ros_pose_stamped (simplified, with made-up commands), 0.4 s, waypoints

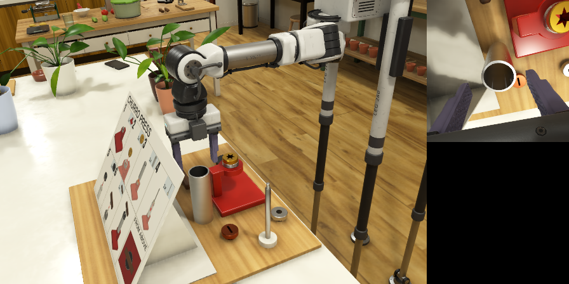R 781 383 181, 0 0 -100, -100 -9 0, 71. Base. Camera 912 1082 648, -21 -83 -51, -96 28 -7
pose: {position: {x: 0.7811, y: 0.3835, z: 0.1811}, orientation: {x: -0.739, y: 0.673, z: 0.001, w: 0.001}}
gripper: {position: 0.0706}
base: {forward: 0.0000, left: 0.0000, turn_left: 0.000}

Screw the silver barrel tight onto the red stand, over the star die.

pose: {position: {x: 0.7797, y: 0.3829, z: 0.1299}, orientation: {x: -0.739, y: 0.674, z: -0.002, w: 0.002}}
